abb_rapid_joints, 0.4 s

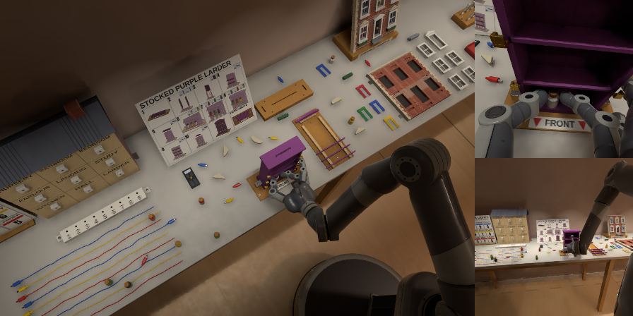R joints 55 62 26 126 34 -82 86, 570 -334 62, 66 -58 -47, -64 -76 4, 18, tips 0 -22 176, 30 105 171, 0 19 179, -30 106 170. Torso joints 842. Base. Camera 591 129 1300, 11 -37 -92, -95 -30 0
MoveAbsJ [54.9,62.4,26.0,125.5,34.2,-82.1,86.3], vmax, fine, tool0;
g_MoveTo 17.8;
Set_thumb [0.0,-21.9,176.1];
Set_index [30.3,105.2,170.6];
Set_middle [0.0,19.2,178.5];
Set_ring [-30.3,105.8,170.4];
Set_torso [842.1];
Set_base [0.0,0.0,0.0];

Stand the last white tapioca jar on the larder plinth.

MoveAbsJ [55.2,62.6,26.4,128.6,35.4,-86.1,88.0], vmax, fine, tool0;
g_MoveTo 20.5;
Set_thumb [0.0,-22.7,176.0];
Set_index [30.3,120.8,160.2];
Set_middle [0.0,21.3,178.4];
Set_ring [-30.3,121.1,160.0];
Set_base [-0.1,0.0,0.0];
